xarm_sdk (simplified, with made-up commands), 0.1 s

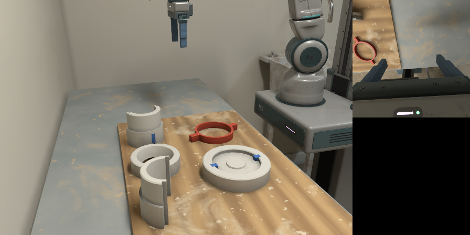R 470 -97 248, 0 0 -100, 0 -100 0, 110. Base. Camera 703 919 416, -19 -90 -39, -97 22 -3
arm.set_servo_cartesian([469.8, -96.7, 248.1, 180.0, 0.0, 0.0])
arm.set_gripper_position(850)
base.move(0.0, 0.0, 0.0)

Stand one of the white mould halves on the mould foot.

arm.set_servo_cartesian([473.3, -90.4, 246.1, 180.0, 0.0, 0.5])
